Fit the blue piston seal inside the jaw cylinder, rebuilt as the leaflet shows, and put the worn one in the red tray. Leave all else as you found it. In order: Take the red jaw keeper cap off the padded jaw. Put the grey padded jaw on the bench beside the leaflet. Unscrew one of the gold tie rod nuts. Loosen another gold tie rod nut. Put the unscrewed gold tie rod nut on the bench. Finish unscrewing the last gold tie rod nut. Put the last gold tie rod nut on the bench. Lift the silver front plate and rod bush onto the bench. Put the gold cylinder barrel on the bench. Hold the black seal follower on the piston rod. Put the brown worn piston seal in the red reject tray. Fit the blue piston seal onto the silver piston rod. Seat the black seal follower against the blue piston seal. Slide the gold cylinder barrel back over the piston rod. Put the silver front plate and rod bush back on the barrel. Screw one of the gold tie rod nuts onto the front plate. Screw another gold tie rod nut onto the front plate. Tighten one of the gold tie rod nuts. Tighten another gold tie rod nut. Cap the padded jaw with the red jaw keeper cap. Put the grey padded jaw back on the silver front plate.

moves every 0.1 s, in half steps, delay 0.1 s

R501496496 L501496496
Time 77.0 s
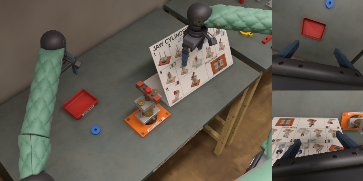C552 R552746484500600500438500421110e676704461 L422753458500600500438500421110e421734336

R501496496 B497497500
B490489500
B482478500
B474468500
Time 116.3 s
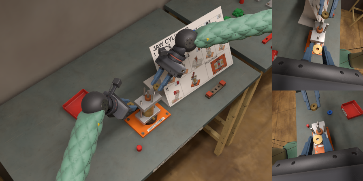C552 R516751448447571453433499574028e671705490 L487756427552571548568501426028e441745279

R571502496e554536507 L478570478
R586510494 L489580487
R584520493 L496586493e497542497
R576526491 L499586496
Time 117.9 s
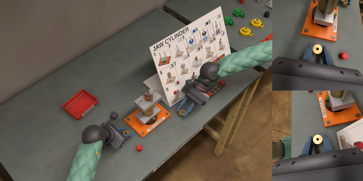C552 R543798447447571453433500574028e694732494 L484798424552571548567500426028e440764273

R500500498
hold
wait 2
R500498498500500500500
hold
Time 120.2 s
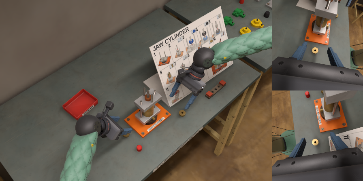C552 R538779451459584463433500574076e683712490 L481776422552571548568500426064e440755271

R468442521527500474500e407410470 L497476493
R465444518527500474500
R459456509525500473500
R451470497525500471500e378440467
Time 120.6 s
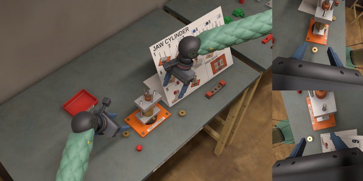C552 R529766457480596482433500574076e661687480 L480770421552571548567500426064e440752270

R443488482525500473500e367480487
R433502470524500477500e361512504
R433512455516500485500e373524507
R435518445e390516496
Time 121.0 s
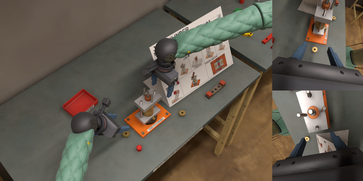C552 R518764454497600497433500574076e642685479 L479770420552571548567500426064e440752270

R450514451e418522499
R467508465e442534511
R486504482e464532514
R497500495500500500500
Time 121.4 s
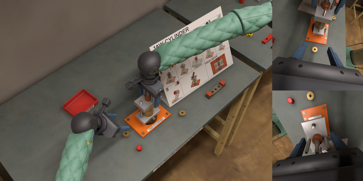C552 R506768444500600500433500574076e626689480 L480770420552571548567500426064e440752270

hold
hold
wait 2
R504498501 L504496501
R505498503 L503496503
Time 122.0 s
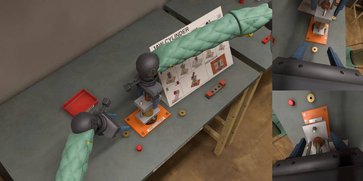C552 R506768443500600500433500574076e625689480 L480770420552571548567500426064e440752270

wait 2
L502498499
hold
R502498499500500500460
R502498499500500500460
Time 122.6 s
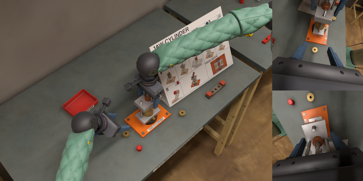C552 R506768444500600500433500574076e626689480 L480770421552571548567500426064e440752270

R502498499500500500460
R502496499500500500460
R502496499500500500490
R502496499500500500490
R502486499500500500490
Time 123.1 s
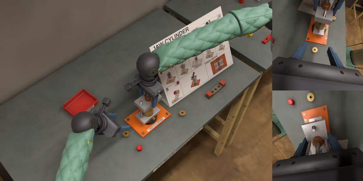C552 R506768444500600500433500574059e626689480 L480770421552571548567500426064e440752270

R502468500
R502440499
R502412499e498484489
R502402499e499484487 L508494502497500503500
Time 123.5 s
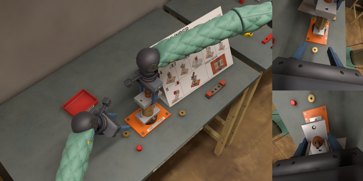C552 R506760444500600500433500574059e627687478 L480770421552571548567500426064e440752270

R504408499e497484487 L514490510494500509500
R512430503 L523484518489500514500
R523450508 L531478526481500518500
R545472511 L539476534478500524500
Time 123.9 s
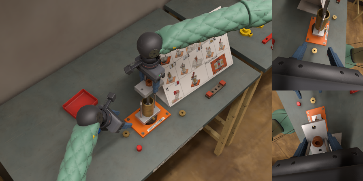C552 R508742444500600501433500574059e632682475 L484768424545579541567500426064e441744278

R566490516 L543476537477500527500
R585500522e568526526 L545480537475500529500
R597506525e579534531 L545486537475500529500
R601508526e584536528 L543492537475500527500
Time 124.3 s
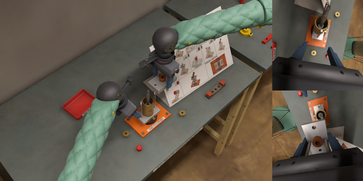C552 R522742448500600501433499574059e643684478 L492764431530591528567500426064e445732292

R601508524e587538525 L543496537475500527500
R600510522 L541502534477500527500
R600512522 L541502534477500525500e551448598
R592522520 L534506529480498522500
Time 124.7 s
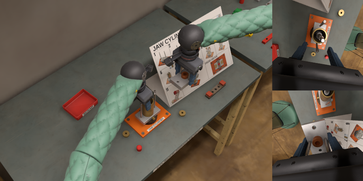C552 R547746455500600500433499574059e670694484 L502765441509599508567500426064e457714316

R578538517 L528516521486500517500
R563558511e552560523 L516524512491500512500
R544574506e536560523 L507526504
R526584504e518550521 L500518498500500502500
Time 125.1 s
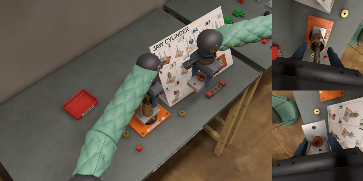C552 R560756458500600500433499574059e681703486 L506769444500600501567501426064e462711325

R512592501e502542519
R504596499e493540521
R503598497
R503598497
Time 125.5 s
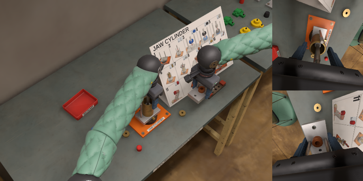C552 R563781458500600500433500574059e684714491 L506771444499600500567501426064e462712326

R500590498
R500576498e480528516
R500554498
R501530496
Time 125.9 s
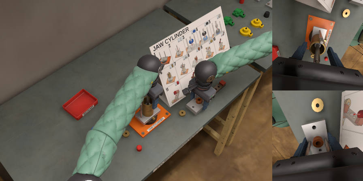C552 R563797459500600500433500574059e682718493 L506771444499600500567501426064e462712326

hold
hold
hold
hold
L500498498
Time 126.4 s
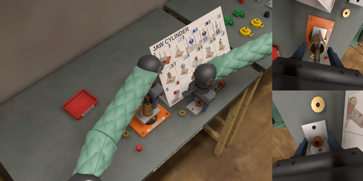C552 R563800458500600500433500574059e681719494 L506771444499600500567501426064e462712326

R499498498
L499498496
R499500496
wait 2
R500494498
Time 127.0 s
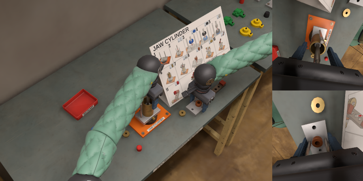C552 R562800458500600500433500574059e681719494 L506771444499600500567501426064e461712325

hold
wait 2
R501498496500500500517 L501496496500500500460
L501496496500500500460
L500496498500500500460
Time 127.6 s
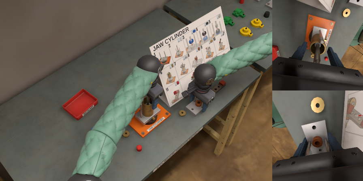C552 R562800458500600500433500574062e681719494 L506771444499600500567501426064e461712325

L500498498500500500460
R500496498 L500498498500500500490
L500498498500500500490
L500496498500500500490
R499482498 L500482498
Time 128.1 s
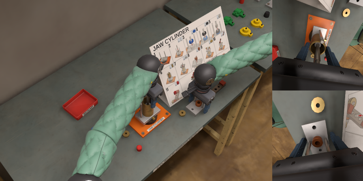C552 R562800458500600500433500574076e681719494 L506771444499600500567500426049e462712326

R499462496 L501460496
R497436495500500502500 L501430496
R495418495499500504500e506484493 L501404496
R481418495494502509500e503490497 L503390497
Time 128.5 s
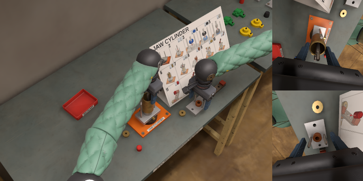C552 R562790458499600500433500574076e682717492 L506761444500600500567500426049e463709325

R464434496488506516500e496500501 L503392497
R448452496484508523500 L500390498
R435466495481508528500 L499392498e526464510
R432474492480508530500 L497406495e523468508
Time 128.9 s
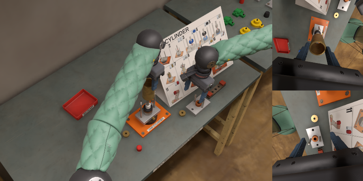C552 R551777458483598489437498578076e683716492 L506736444500600500567500426049e469697324

R432478492480510530500 L494424490e518478504
R432480490478510532500 L487448478e503492495
R432482490478510532500 L477470466e492502482
R431484486478510532500 L461488448e476510461
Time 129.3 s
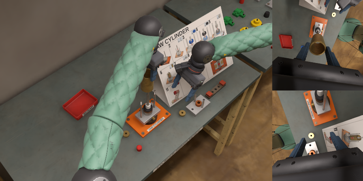C552 R536773456461589477443497582076e681720494 L503724441499600500567500426049e470693320

R435488480480510530500 L449500430e468518445
R434492474480510532500e480508508 L439506418e463522432
R437498471480510532500e476500505 L438506415e463524430
R438498469478510532500e471504508 L438504415e466526428
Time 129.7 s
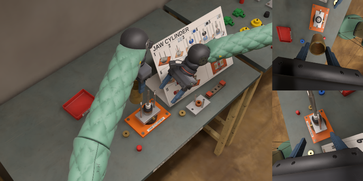C552 R524772453443576469449497586076e679721495 L492726427499600500567501426049e464695308

R438502467479508530500e461498507 L439506418e470528429
R439514469483508527500e451496507 L437510419e472530429
R443524470489506520500 L439514420e473532430
R455530473493504513500 L442526423e475536432
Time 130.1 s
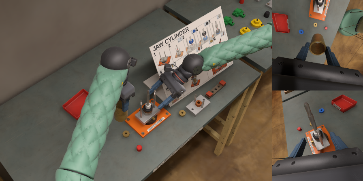C552 R510773446427558464455499589076e673719495 L478729410499600500567501426049e457700290

R468530480 L450540433e477540441
R484518488 L466558451e477544458
L476576463e477550468
L485590478e479550483
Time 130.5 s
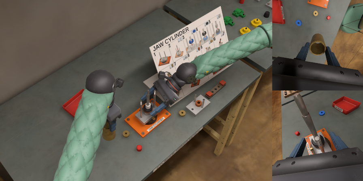C552 R504779443425555463456500590076e665718496 L469741397499600500567501426049e452707275

L494594490e481548495
L499596498e481548504
L500598498e482548506
L501594496e484548506
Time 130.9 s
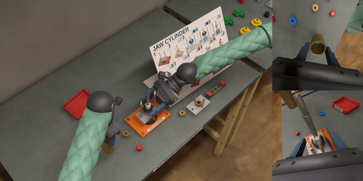C552 R504779443425554463456500590076e664718496 L467765396499600500567501426049e448719271

L501590496e484546506
L501570496e487538509
L501546496e492526508
L500522498
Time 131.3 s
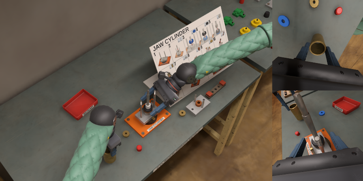C552 R504779443425555463456500590076e664718496 L467782396499600500567500426049e445726271

L502504499
hold
hold
hold
hold
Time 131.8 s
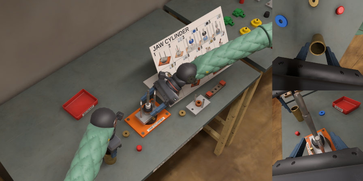C552 R504779443425554463456500590076e664718496 L467783396499600500567500426049e445727271

R499496496
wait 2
R502496499
hold
R501496496
